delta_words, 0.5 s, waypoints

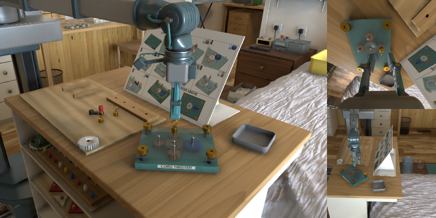R 37 319 641, 0 100 0, 5 0 100, 34. Base. Camera 430, 1 44 90, 100 -2 0

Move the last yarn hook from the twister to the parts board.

R right 1 down 50 tipaway 0 B500500500
